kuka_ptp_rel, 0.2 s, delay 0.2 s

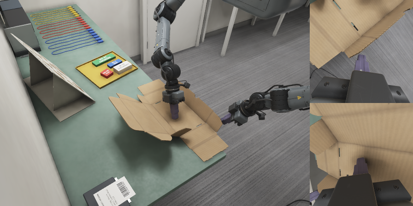R joints 31 20 -69 83 -41 -32 99, 403 49 838, 14 48 -87, 26 -86 -43, 0. L joints 20 69 -84 119 -13 -22 53, 245 203 859, 21 -45 -87, -77 -62 13, 0. Torso joints 572. Base. Camera 891 580 1622, -41 -59 -70, -84 54 3

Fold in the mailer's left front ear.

R: PTP_REL {A1 0.00, A2 0.03, A3 0.01, A4 0.05, A5 -0.03, A6 -0.02, A7 0.03}
L: PTP_REL {A1 4.84, A2 -1.38, A3 -0.23, A4 -0.85, A5 -4.42, A6 0.25, A7 3.82}
L: GRIP(0.3)
